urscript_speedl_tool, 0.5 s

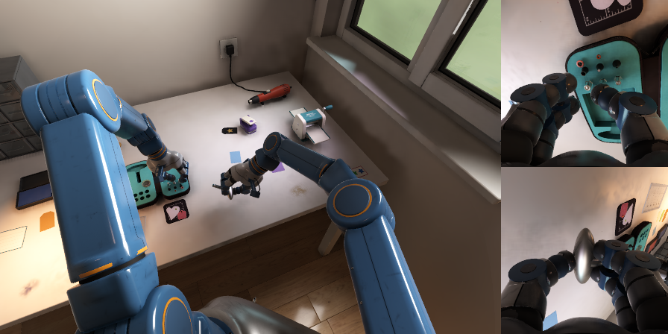R -60 686 477, -65 75 -10, -74 -66 -12, 15, tips 0 -20 115, 16 18 117, -15 17 117. L -247 684 527, 23 97 4, -97 23 -10, 13, tips 0 19 116, 15 -17 117, -15 -17 117. Camera 753, 0 77 64, 100 0 0

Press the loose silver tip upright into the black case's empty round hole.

speedl(in_tool([0.000, 0.000, 0.000, 0.00, 0.00, 0.00]), a=5) # right
rq_move(254) # right
set_thumb([0.000, 0.000, 0.000]) # right
set_index([0.000, 0.000, 0.000]) # right
set_middle([0.000, 0.000, 0.000]) # right
speedl(in_tool([0.000, 0.001, 0.014, 0.00, 0.00, 0.00]), a=5) # left
rq_move(226) # left
set_thumb([0.000, 0.000, 0.000]) # left
set_index([0.000, 0.000, 0.000]) # left
set_middle([0.000, 0.000, 0.000]) # left
